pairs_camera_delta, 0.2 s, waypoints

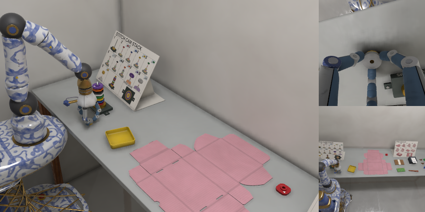R -329 64 1582, -2 84 54, 6 -54 84, 33, tips 0 -25 146, 22 12 146, -21 12 147. Base. Camera 1719, 2 -84 -54

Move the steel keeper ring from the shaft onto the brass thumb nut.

position x=+0 y=+0 z=+0 grip=-1 thumb thumb_x=+0 thumb_y=-1 thumb_z=+0 index index_x=+1 index_y=+0 index_z=+0 middle middle_x=+0 middle_y=+1 middle_z=+0
